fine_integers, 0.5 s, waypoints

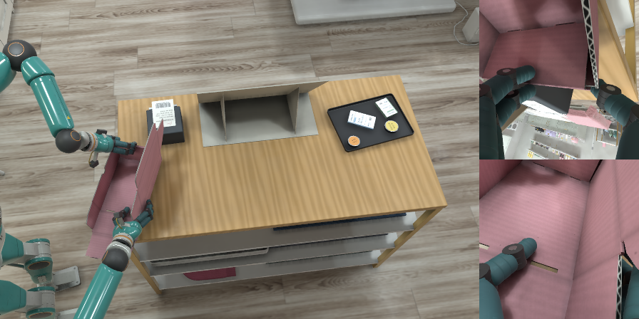R 533 1 844, 29 82 -48, 95 -18 27, 58, tips 0 -33 144, 12 47 146, -12 38 147. L 542 222 896, 58 27 -77, -64 73 -23, 57, tips 0 41 145, 12 -34 147, -12 -33 147. Base. Camera 697 -609 2203, 14 45 -88, 96 -27 1
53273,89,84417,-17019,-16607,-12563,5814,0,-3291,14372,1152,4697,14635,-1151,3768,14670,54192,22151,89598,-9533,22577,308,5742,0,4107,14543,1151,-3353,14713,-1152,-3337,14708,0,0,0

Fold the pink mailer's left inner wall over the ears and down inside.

53245,-116,83114,-17165,-16776,-12471,5964,0,-3772,14570,1151,4114,14643,-1152,3783,14665,54800,22734,89547,-2978,24767,-738,3282,0,2880,14397,1151,-2462,14493,-1152,-2572,14545,-15,3,2
